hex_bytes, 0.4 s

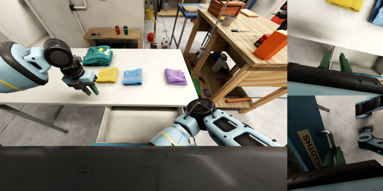R -2 580 23, 0 95 32, -2 32 -95, 12. L -252 380 284, 8 100 0, 100 -8 1, 30. Base. Head 0 55. Camera 1303, 0 82 57, 100 0 0

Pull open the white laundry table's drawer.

7FE8427EC7F2800800FFF800800800800800800B98800800800800800
